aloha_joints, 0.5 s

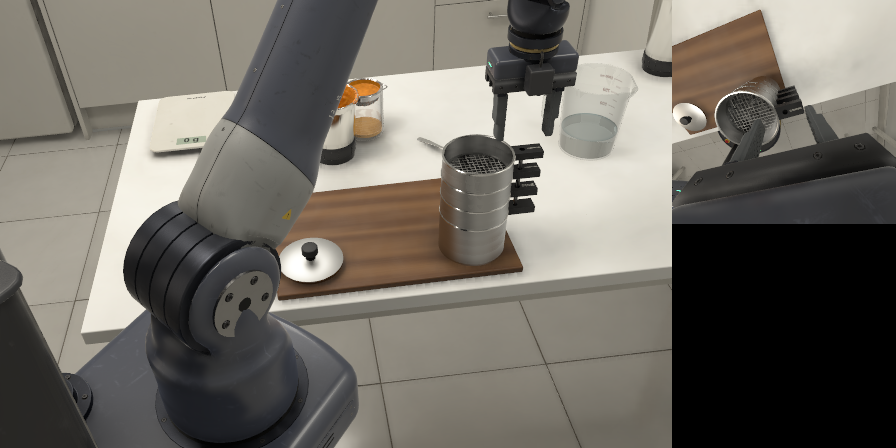R joints 12 47 65 0 68 -50, 597 -114 224, 0 0 -100, 61 -79 0, 60. Torso joints 539. Base. Camera -249 -374 769, 63 45 -64, 54 -84 -6
[0.209, 0.827, 1.132, -0.004, 1.178, -0.868, 0.55, 0.539, 0.000, 0.000, 0.000]

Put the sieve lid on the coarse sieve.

[0.054, 0.631, 1.460, -0.005, 1.052, -0.713, 0.40, 0.539, 0.000, 0.000, 0.000]
